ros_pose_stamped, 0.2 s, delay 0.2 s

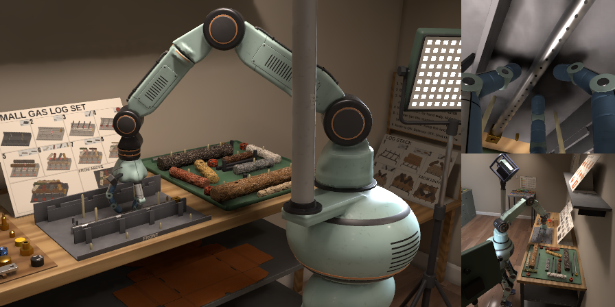R 399 390 31, 4 -1 -100, 100 1 4, 43, tips 0 -31 147, 25 14 147, -25 14 147. Base. Camera -848 1095 636, 73 -62 -30, -64 -77 3
pose: {position: {x: 0.3988, y: 0.3903, z: 0.0306}, orientation: {x: 0.704, y: 0.709, z: 0.010, w: 0.015}}
gripper: {position: 0.0428}
thumb: {thumb_x: 0.0000, thumb_y: -0.0307, thumb_z: 0.1471}
index: {index_x: 0.0248, index_y: 0.0144, index_z: 0.1468}
middle: {middle_x: -0.0248, middle_y: 0.0145, middle_z: 0.1466}
base: {forward: 0.0000, left: 0.0000, turn_left: 0.000}

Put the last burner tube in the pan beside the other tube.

pose: {position: {x: 0.4335, y: 0.3465, z: 0.0933}, orientation: {x: 0.704, y: 0.709, z: 0.022, w: 0.025}}
gripper: {position: 0.0403}
thumb: {thumb_x: 0.0000, thumb_y: -0.0282, thumb_z: 0.1467}
index: {index_x: 0.0244, index_y: 0.0144, index_z: 0.1467}
middle: {middle_x: -0.0245, middle_y: 0.0144, middle_z: 0.1465}
